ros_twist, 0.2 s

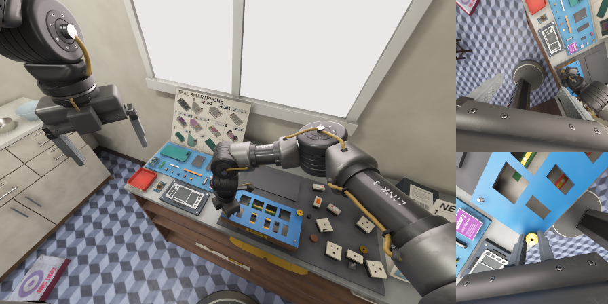R 443 30 877, 0 0 -100, -85 -53 0, 22. L 380 259 1267, 0 0 -100, 48 -88 0, 110. Base. Camera 130 5 1536, 69 4 -72, 6 -100 0

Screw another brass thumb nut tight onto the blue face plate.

right_twist: {linear: {x: -0.001, y: 0.002, z: 0.000}, angular: {x: 0.00, y: 0.00, z: -2.22}}
right_gripper: {position: 0.013}
left_twist: {linear: {x: 0.000, y: 0.000, z: 0.000}, angular: {x: 0.00, y: 0.00, z: 0.00}}
left_gripper: {position: 0.110}
cmd_vel: {linear: {x: 0.000, y: 0.000}, angular: {z: 0.00}}
